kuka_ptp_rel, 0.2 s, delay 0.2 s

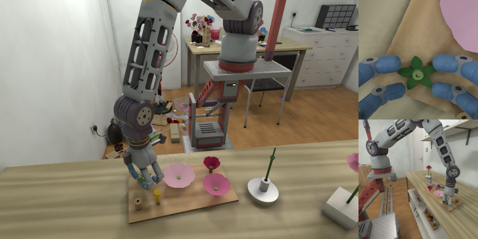R joints 45 63 89 1 28 -82, 621 -426 824, 0 1 -100, 81 59 1, 33, tips 18 -25 130, 18 23 130, -18 24 130, -18 -24 130. Torso joints 553. Base. Camera 1062 -362 1327, -84 9 -54, 12 99 -1

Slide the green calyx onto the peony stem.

PTP_REL {A1 -1.66, A2 -3.92, A3 3.53, A4 -0.02, A5 0.38, A6 1.68}
GRIP(28.1)
SET_thumb({thumb_x 0.0, thumb_y 1.8, thumb_z 0.0})
SET_index({index_x 0.0, index_y -1.2, index_z 0.1})
SET_middle({middle_x 0.0, middle_y -1.5, middle_z 0.6})
SET_ring({ring_x 0.0, ring_y 0.9, ring_z 0.1})
